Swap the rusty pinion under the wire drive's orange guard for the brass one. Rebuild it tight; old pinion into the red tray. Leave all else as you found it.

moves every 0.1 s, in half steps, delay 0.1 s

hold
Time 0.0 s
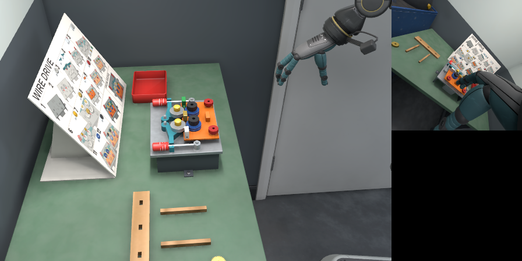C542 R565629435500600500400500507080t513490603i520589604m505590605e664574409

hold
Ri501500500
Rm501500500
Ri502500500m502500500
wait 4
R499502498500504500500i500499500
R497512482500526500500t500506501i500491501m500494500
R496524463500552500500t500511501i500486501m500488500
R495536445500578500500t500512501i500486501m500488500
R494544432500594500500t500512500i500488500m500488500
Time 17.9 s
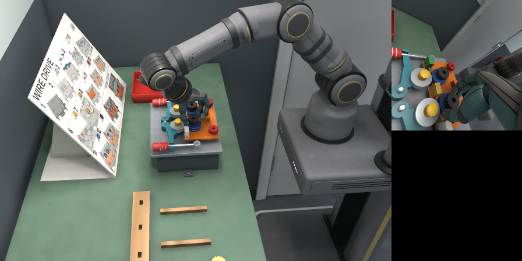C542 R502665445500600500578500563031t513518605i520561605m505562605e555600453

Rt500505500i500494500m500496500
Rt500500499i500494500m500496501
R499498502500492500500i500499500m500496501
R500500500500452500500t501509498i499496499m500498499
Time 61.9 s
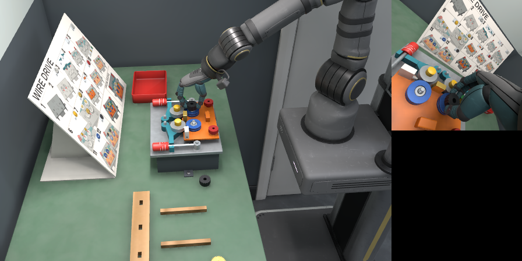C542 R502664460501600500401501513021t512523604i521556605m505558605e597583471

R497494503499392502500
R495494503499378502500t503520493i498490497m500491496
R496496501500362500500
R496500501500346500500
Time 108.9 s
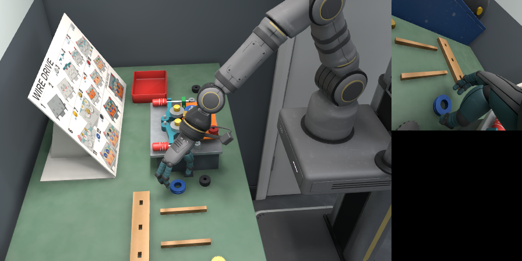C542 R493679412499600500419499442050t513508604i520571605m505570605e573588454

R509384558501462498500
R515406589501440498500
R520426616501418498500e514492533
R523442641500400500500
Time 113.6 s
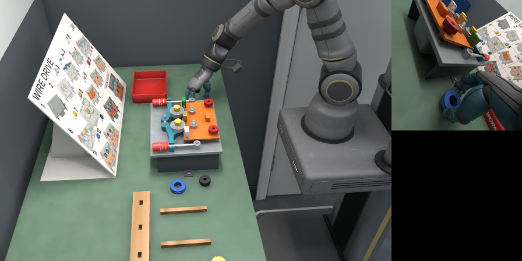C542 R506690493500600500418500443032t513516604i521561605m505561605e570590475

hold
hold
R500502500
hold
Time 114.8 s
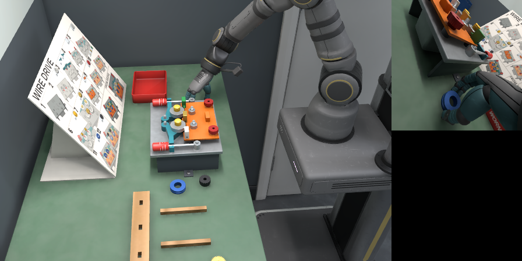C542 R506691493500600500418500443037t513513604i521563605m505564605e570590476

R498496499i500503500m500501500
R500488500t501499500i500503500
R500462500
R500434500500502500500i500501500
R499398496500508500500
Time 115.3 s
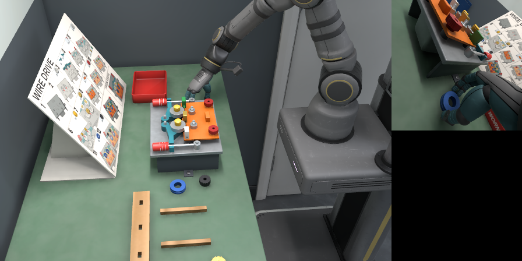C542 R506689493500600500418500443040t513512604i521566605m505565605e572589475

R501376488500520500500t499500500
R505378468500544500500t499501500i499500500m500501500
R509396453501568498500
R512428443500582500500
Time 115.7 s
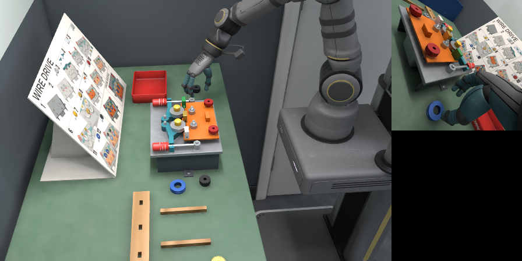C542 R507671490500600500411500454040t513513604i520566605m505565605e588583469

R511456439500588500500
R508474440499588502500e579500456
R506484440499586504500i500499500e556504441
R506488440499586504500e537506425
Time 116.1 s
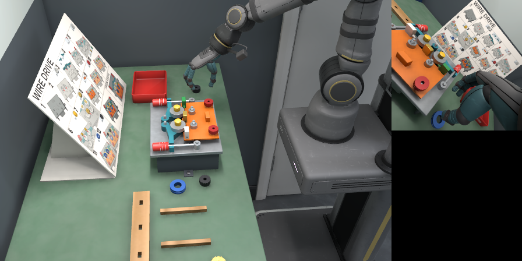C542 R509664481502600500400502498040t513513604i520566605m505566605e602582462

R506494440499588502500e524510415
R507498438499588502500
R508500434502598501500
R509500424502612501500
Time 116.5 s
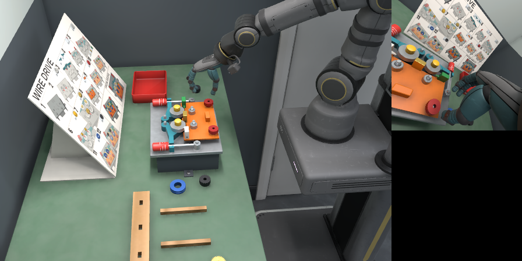C542 R510663471500600499410501543039t513513604i520565605m505566605e605584449

R512498414502628501500e464534392
R514498404501642502500e443548382
R517500395502652501500e425566373
R519504389500656500500
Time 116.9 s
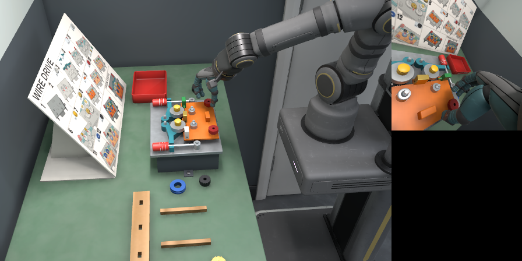C542 R512661459499600500456500590039t513513604i520565605m505566605e599591431

R520508391499654498500
R516512405497642497500e397580430
R512516427497628497500e401566460
R507520454497620497500e407554482
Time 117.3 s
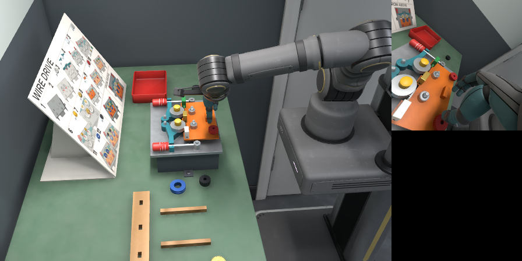C542 R514662443499600501535500594039t513513604i520565605m505566605e584603418

R504524478497608497500e419544494
R500530492497576497500
R499532498
R498524499
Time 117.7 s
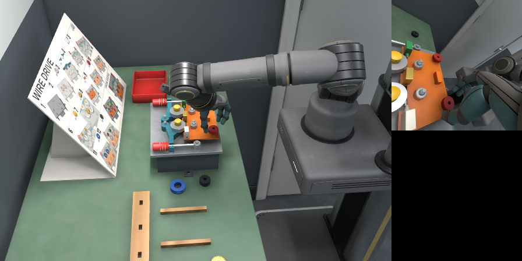C542 R515666439500600501577499563039t513513604i520565605m505566605e573609417

R500514500498506501500
hold
hold
hold
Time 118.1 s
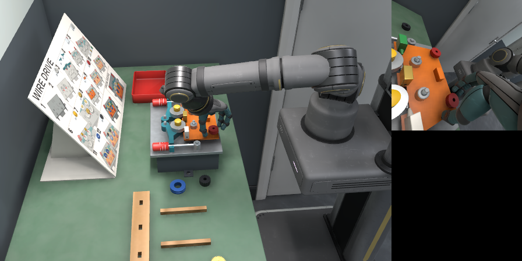C542 R515669439500600500580500560039t513513604i520565605m505566605e573610416

Rt500501500i500499500m500499500
Rt500505500i500495500m500495500
hold
Rt500505500i500495500m500495500
Rt500504500i500495500m500495500
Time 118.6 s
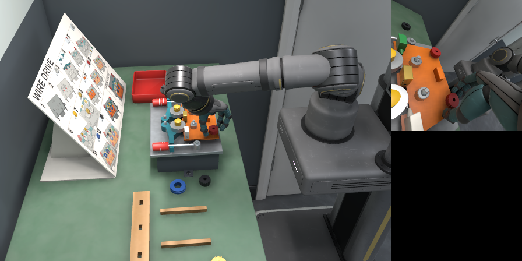C542 R515669439500600500580500560030t513518605i520560605m505561605e573610416

Rt500504500i500495500m500495500
Rt500504500i500495500m500495500
R499500502500492500500t500504500i500495500m500495500
R499500502500450500500t500505500i500500499m500495500
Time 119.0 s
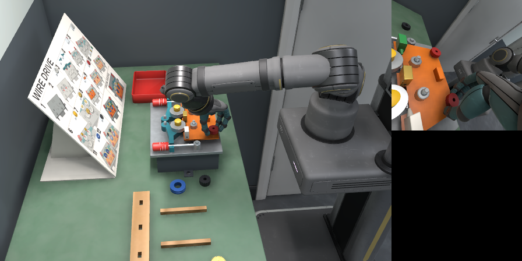C542 R515669439500600500580500560022t513521605i520556606m505556605e573610416

R498500501500402500500t500503499i500497499m500499499e569466498
R498498501500364500500t501511497i499494498m500496498
R498498501502344501500t501518494i498489497m500492496
R498498501502336501500t501520493i498489497m500490496e621422557
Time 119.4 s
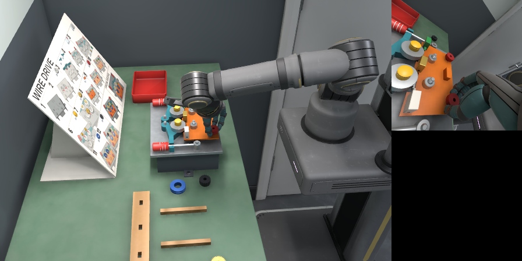C542 R515669439500600499533501594019t513524604i520555605m505555605e585604417

R498496501502332501500i498489497
R498496501502332501500
R498498499502334501500i499490497
R500500500500336500500t502521493
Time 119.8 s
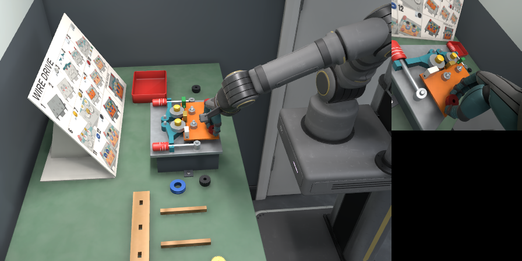C542 R515668439499600500448500585018t512522604i519553605m506554605e603591432

R501502498501340498500
R501504498501356498500
R501502498502376501500
R500502500501392502500
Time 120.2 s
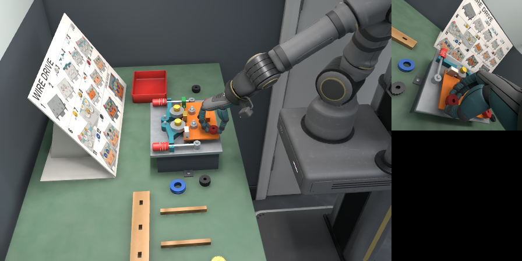C542 R515668439501600500402501522018t512523604i520553605m506554605e609584451

R500502500501400502500
R499502502499402502500
R498502501500402500500
R499502502500400500500
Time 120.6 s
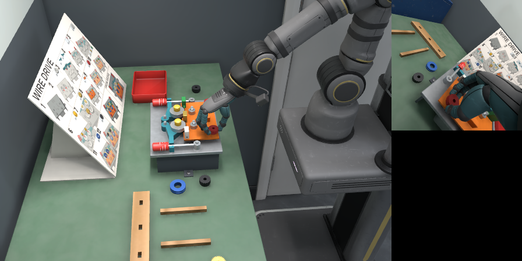C542 R515668439500600500405500470018t512524604i520553605m506555605e606583465

R498502501500390500500
R498502501499380502500t504520493m499490496
R498500501499366502500
R498500499497352503500
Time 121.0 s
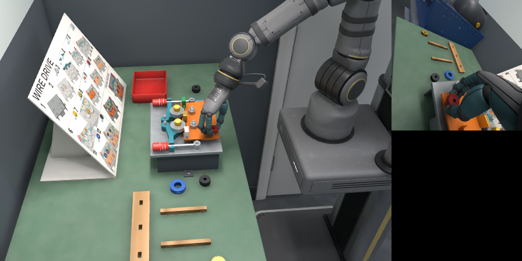C542 R515668439501600501439502421017t513524604i520554605m505554604e596582467

R498498499497342503500
R498500499498336501500
R498500499498332499500
R500500500499332498500t500520493m500493497
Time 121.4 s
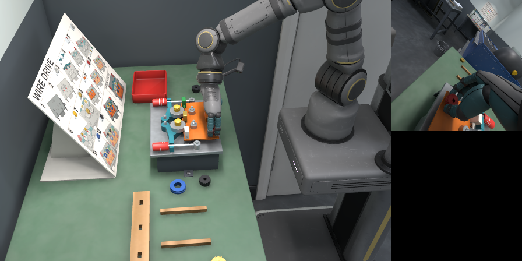C542 R515668439498600501519501402017t515523604i520554605m505553604e577586456

R499500502499332496500
R499500502499332496500
R499500502499358496500
R499500502499406496500t498521493
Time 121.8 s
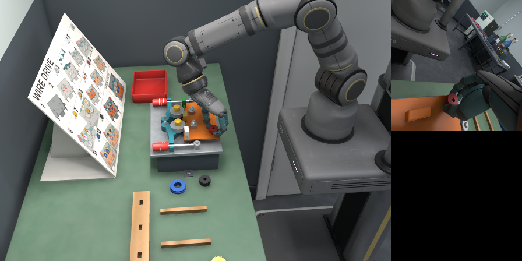C542 R515668439499600500587501451017t516523604i520554605m505553604e564594449

hold
hold
hold
hold
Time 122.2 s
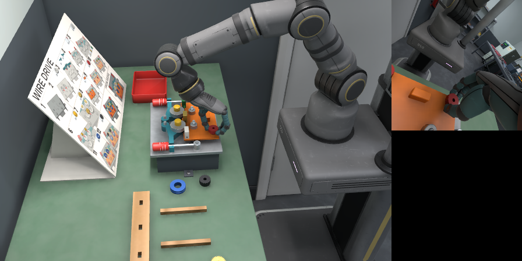C542 R515668439500600499595500470017t515523604i520554605m505553604e562595448

hold
R499500502502500501500t499510497i499495499m500496499
R500500500502508501500t499500500i500499500m500499500
R500500500502548501500t500499500i500501500m500501500
R499502502502596501500t500499500i500502500m500502500
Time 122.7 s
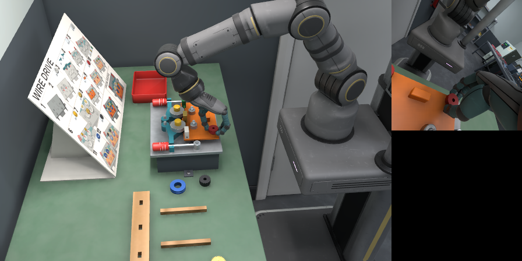C542 R515668438500600500594500465020t515521605i521555605m505554605e563595449

R499500504500636500500t500499500i500502500m500503500
R499500504500656500500t500498500i500503500m500503500
R499498504498664499500t500497500i500504500m500503500
R499498502498666499500i500503500
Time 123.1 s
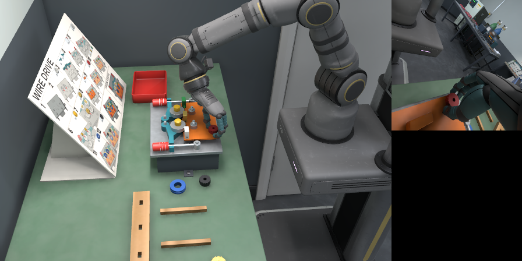C542 R515669439499600501545501411025t514519605i521558605m505557605e572589455

R501496502498666499500m500502500
R501498502498666499500t499499500m500502500
R501498502498660499500
R501498502498654501500i499501500m501502501
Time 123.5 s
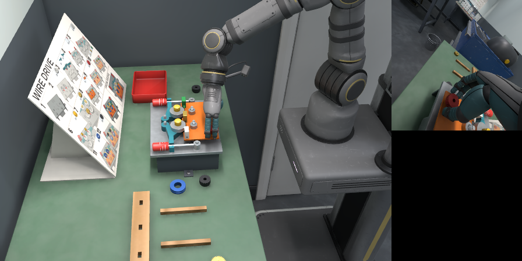C542 R515669439501600501459502409029t514518605i521560605m505559605e591583464

R500498500498638501500t499500500
R498496499499622504500e576502496
R496496499498608506500
R496494499498602506500
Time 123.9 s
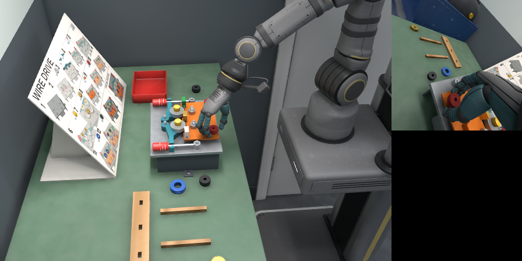C542 R516669439502600501410502456030t513518605i520561605m506561606e604583466

R496496499499600504500
R496498499499602502500
R496502499500606500500
R496502501502622501500e500522388
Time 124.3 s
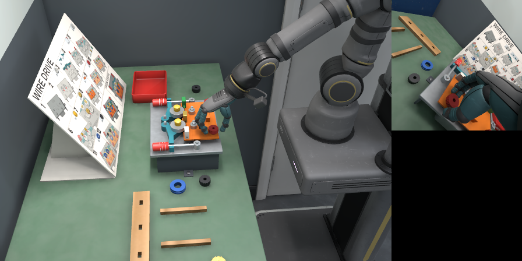C542 R515668439501600500400501508030t513518605i520561605m506561606e609584454

R498502501502638501500
R498502501501654502500e459540370
R499504502501662502500
R500506500502664501500
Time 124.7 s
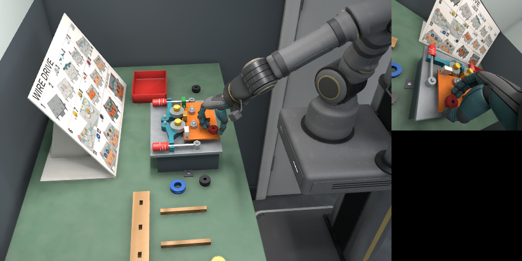C542 R515667439499600500434500575030t513518605i520561605m506561606e605589435

R502508501501666498500
R502510499499666498500
R502508499499666498500e376582432
R500506500499664498500e370568466
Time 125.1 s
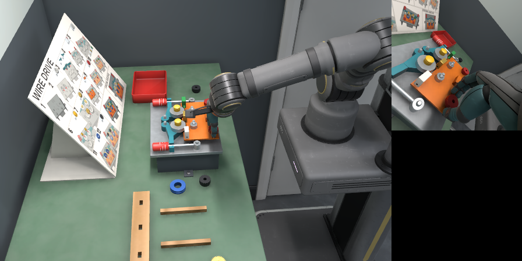C542 R515668439499600500517500599030t513518605i520561605m506561606e590602418

R500502500499656498500
R499500502499616498500
hold
hold
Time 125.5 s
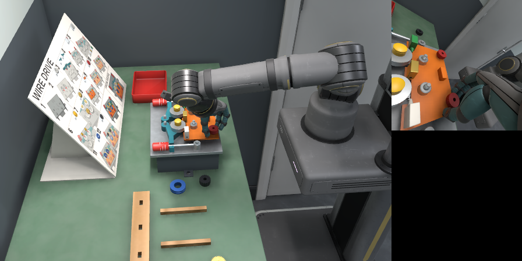C542 R515669439500600501575500566030t513518605i520561605m506561606e574609416

hold
hold
hold
Rt500503500i500497500m500496500
Rt500506500i500495500m500494500
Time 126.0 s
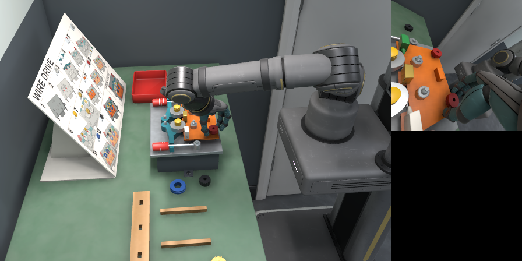C542 R515668439500600500578500562030t513518605i520560605m506560606e574609417

Ri500495500
Rt500505500i500495500m500494500
Rt499500500m500499500
R498500501500492500500t500507498i500496499m500496498
R498500501500452500500t501515495i499493497m499493496e531482500
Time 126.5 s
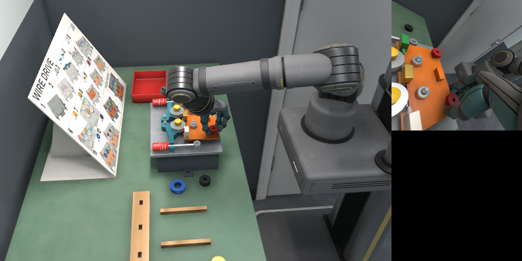C542 R515668439500600500578500563021t513522605i520556606m506555606e574609417

R498500501500404500500t502522492i499490496m499490495
R499498502500366500500t502520493m499490496
R499496502500346500500i499490497m500489496e615430536
R499496502500338500500
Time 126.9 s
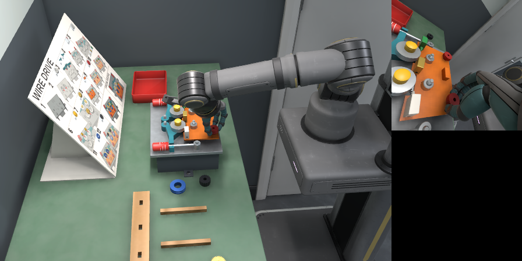C542 R515669439500600500540500591018t513524604i520555605m505555605e586603418

R498496501502336501500
R498496501502336501500m500490496e595416622
R498498501502336501500
R498500499501336498500
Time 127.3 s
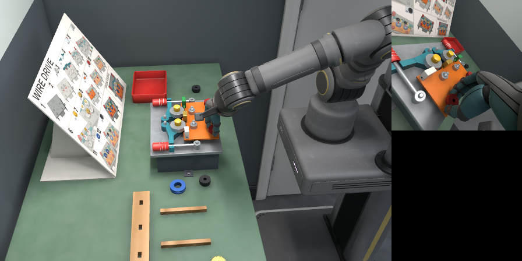C542 R515668439499600500456500590018t513523604i520554605m505554605e602590434

R500504500501340498500
R501504498501356498500
R500502500500374500500
R498502499499390502500
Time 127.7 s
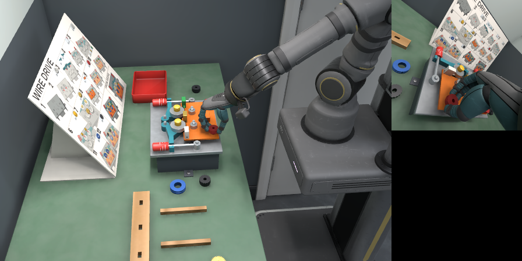C542 R515668439501600500404501528018t514524604i521554605m505554605e608584452

R498502499499398502500
R498500501501400502500
R498502501501402502500
R498502501501398502500
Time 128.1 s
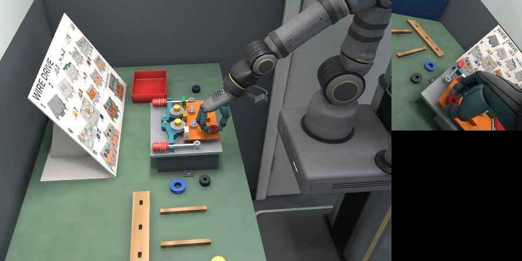C542 R515668439501600500404501474018t513524604i521554605m505554605e606583465

R498502501500386500500
R498500501500372500500
R498500499498356501500
R498498499497344503500
